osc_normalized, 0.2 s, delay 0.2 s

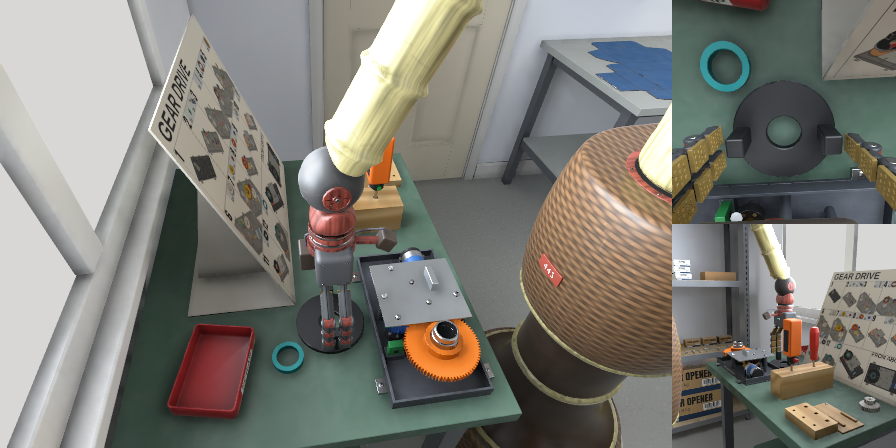R 608 0 36, -1 0 -100, -6 -100 0, 121. Base. Camera 685 394 617, -15 -71 -69, -98 19 2

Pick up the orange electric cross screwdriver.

[-0.033, -0.054, 0.178, -0.001, 0.008, -0.187, -0.23, 0.000, 0.000, 0.000]
